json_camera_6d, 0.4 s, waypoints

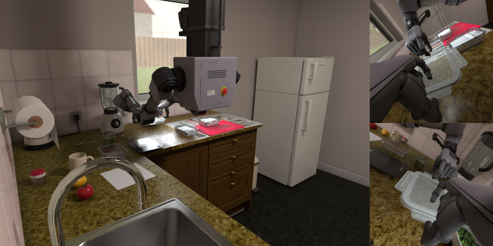R -181 -36 1866, -14 99 8, -88 -8 -47, 26, tips 15 18 108, 23 74 109, 5 43 75, -11 40 66, -27 38 59. L -320 -8 1769, 22 92 33, -68 39 -62, 26, tips 15 -18 108, 23 -74 109, 5 -44 74, -11 -40 66, -27 -38 60. Base. Camera 570, 0 -96 -27
{"right": {"position": [-0.181, -0.036, 1.866], "rotation": [0.455, 0.140, -0.879, -0.879, -0.085, -0.469], "gripper": 0.026, "thumb": [0.015, 0.018, 0.108], "index": [0.023, 0.074, 0.109], "middle": [0.005, 0.043, 0.075], "ring": [-0.011, 0.040, 0.066], "little": [-0.027, 0.038, 0.059]}, "left": {"position": [-0.320, -0.008, 1.769], "rotation": [0.698, 0.089, -0.711, -0.681, 0.390, -0.620], "gripper": 0.026, "thumb": [0.015, -0.018, 0.108], "index": [0.023, -0.074, 0.109], "middle": [0.005, -0.044, 0.074], "ring": [-0.011, -0.040, 0.066], "little": [-0.027, -0.038, 0.060]}, "base": [0.000, 0.000, 0.000]}

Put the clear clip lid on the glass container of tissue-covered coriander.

{"right": {"position": [-0.182, -0.035, 1.866], "rotation": [0.455, 0.140, -0.879, -0.879, -0.085, -0.469], "gripper": 0.023, "thumb": [0.016, 0.021, 0.108], "index": [0.024, 0.074, 0.110], "middle": [0.005, 0.043, 0.075], "ring": [-0.011, 0.040, 0.066], "little": [-0.027, 0.038, 0.059]}, "left": {"position": [-0.320, -0.008, 1.769], "rotation": [0.698, 0.089, -0.711, -0.681, 0.390, -0.620], "gripper": 0.023, "thumb": [0.015, -0.021, 0.107], "index": [0.023, -0.073, 0.109], "middle": [0.005, -0.044, 0.074], "ring": [-0.011, -0.039, 0.066], "little": [-0.027, -0.038, 0.060]}, "base": [-0.002, -0.007, 0.013]}
